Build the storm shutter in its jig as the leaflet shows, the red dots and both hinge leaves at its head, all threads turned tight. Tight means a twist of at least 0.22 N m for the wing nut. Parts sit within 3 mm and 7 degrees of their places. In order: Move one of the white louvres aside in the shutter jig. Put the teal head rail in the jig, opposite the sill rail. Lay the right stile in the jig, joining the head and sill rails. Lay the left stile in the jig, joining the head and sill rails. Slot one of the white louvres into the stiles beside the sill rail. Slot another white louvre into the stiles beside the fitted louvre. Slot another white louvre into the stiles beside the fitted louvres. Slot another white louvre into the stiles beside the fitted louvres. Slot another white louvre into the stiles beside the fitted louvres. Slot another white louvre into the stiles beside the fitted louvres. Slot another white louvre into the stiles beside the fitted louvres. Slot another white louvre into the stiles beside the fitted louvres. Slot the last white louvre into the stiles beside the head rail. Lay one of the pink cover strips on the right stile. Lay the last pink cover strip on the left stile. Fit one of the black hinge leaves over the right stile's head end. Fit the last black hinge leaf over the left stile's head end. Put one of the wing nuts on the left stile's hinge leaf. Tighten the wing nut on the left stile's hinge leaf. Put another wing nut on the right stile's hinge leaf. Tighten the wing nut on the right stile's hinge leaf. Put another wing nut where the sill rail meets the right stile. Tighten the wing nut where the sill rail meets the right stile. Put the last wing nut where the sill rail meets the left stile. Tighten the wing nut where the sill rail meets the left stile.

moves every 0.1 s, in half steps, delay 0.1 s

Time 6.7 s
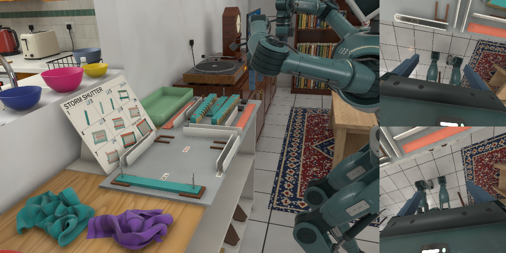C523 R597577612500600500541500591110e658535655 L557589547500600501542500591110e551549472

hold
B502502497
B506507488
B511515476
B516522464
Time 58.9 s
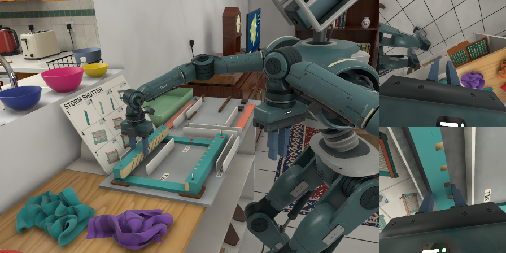C523 R445643523499600500594501466040e508574562 L545595418500600500412500452018e596568369

hold
hold
R502502501500500500513
hold
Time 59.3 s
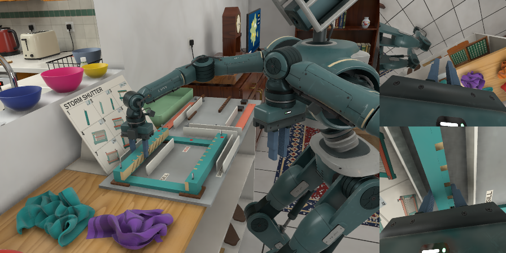C523 R445644523499600500594501466040e508574561 L545595418500600500412500452018e596568369

hold
hold
hold
R500494500
R500484500
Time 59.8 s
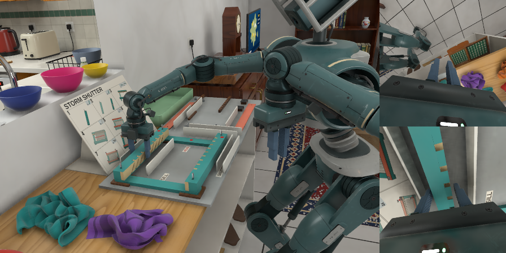C523 R445645523499600500594501466053e508574562 L545595418500600500412500452018e596568369

R498470499
R501458498
R512450496
R524450491
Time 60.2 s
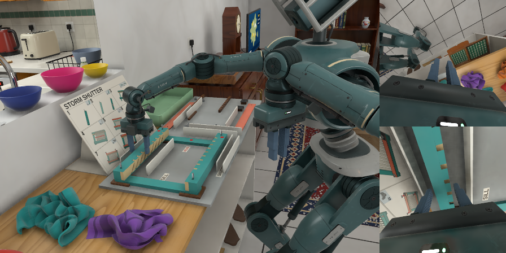C523 R445639523498600500594501466053e508571563 L545595418500600500412500452018e596568369

R544462485
R560480478500500500462
R562504479
R551522482
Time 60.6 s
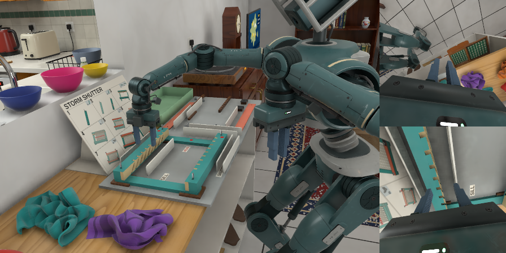C523 R454631520498600500594502466048e509564571 L545595418500600500412500452018e596568369

R532526489
R517520494
R505510499
hold
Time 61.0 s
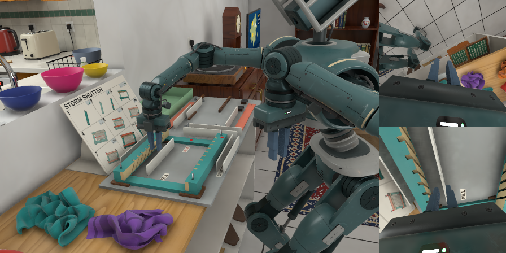C523 R461636517498600500594502466015e509564574 L545595418500600500412500452018e596568369

hold
hold
R500506500
R500512500
R500522500
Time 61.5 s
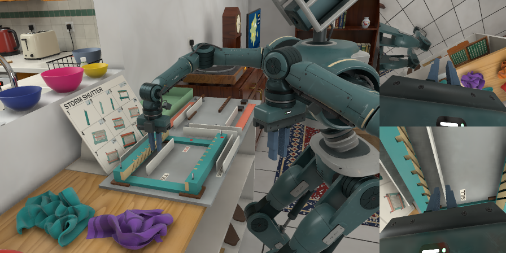C523 R461636517499600500594501466015e509565573 L545595418500600500412500452018e596568369

R500530500
R500532500
R500530500
R500524500
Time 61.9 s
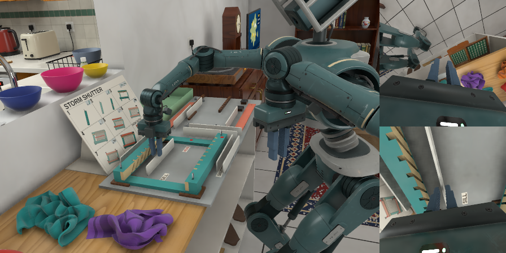C523 R461642517499600500594501466015e509568573 L545595418500600500412500452018e596568369

R501514498
R501506498
R500502500
Re499496497
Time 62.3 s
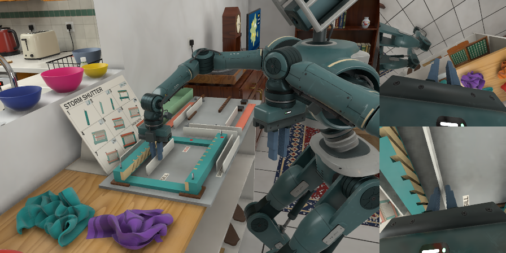C523 R461646517499600500594501466015e509570572 L545595418500600500412500452018e596568369

R500500500500500500485
hold
hold
hold
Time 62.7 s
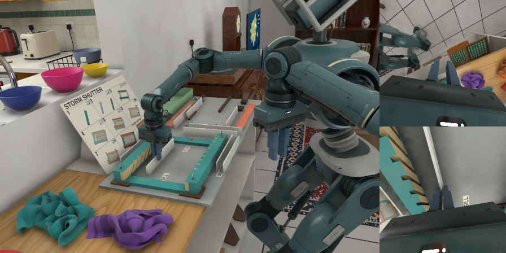C523 R461646517499600500594501466005e509569572 L545595418500600500412500452018e596568369

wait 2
R500490500500498500500
R501478498501494503500
R506456494504480509500
R512438488504464516500
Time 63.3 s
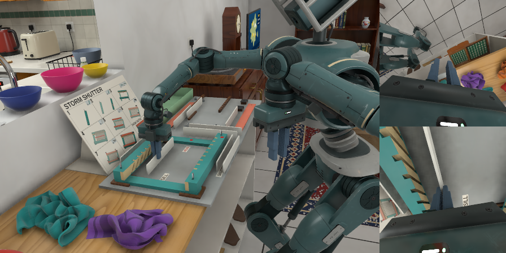C523 R461644517498600500595502468004e509568573 L545595418500600500412500452018e596568369

R516426481503450525500
R518424478502440532500
R521440473499434532500
R522458471495432532500e517468541
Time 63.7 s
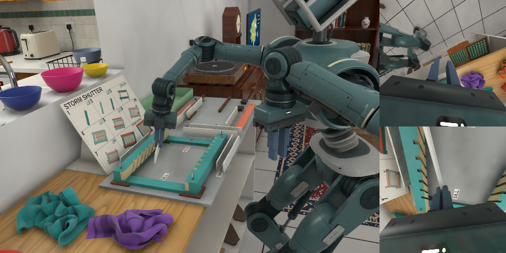C523 R465629514480598499598520501004e511557578 L545595418500600500412500452018e596568369

R523480469490434532500e516482543
R524492468487434529500e515502549
R527502467484434527500e515520553
R528508465477432526500e516528554
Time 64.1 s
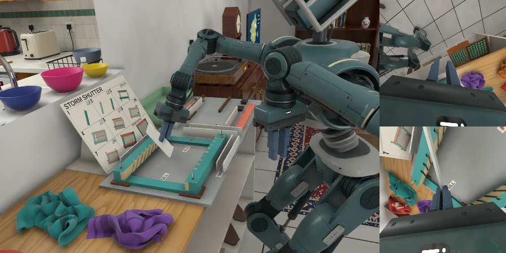C523 R470624507463591480579542545004e515553587 L545595418500600500412500452018e596568369

R531518465475434522500e516538551
R531524467474436520500
R528532473477444514500
R524534479480456509500
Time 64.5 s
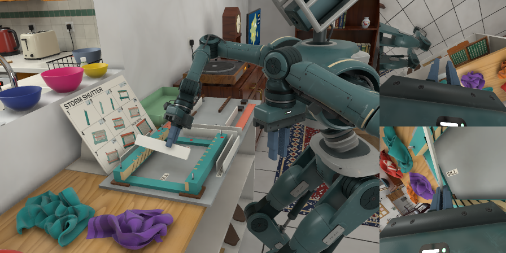C523 R476627500466578447542563566004e518561597 L545595418500600500412500452018e596568369

R515530486487472506500
R506520494493488503500
R503510499499496502500
R500504500
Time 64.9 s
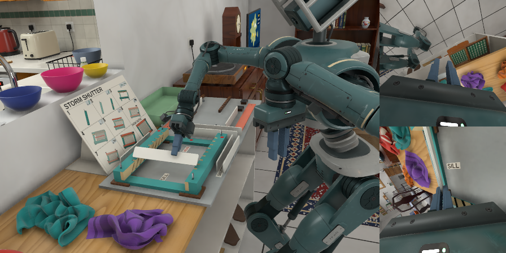C523 R479633497476570433524571566004e518568599 L545595418500600500412500452018e596568369

hold
hold
hold
R500502500
R498506499498500499500
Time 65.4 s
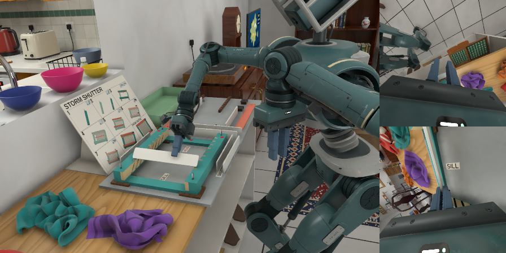C523 R479633497476570433523571566004e518568599 L545595418500600500412500452018e596568369

R499508497
R499508497
R499508497
R499508497
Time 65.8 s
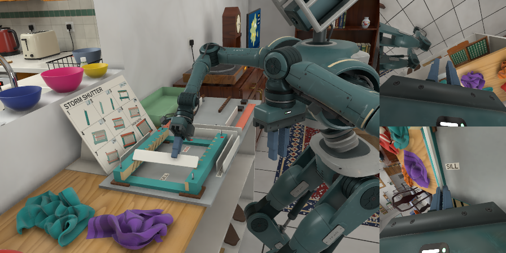C523 R479635496476570433524571566004e518569599 L545595418500600500412500452018e596568369

R499508495
R496512488
R494516483
R492518481
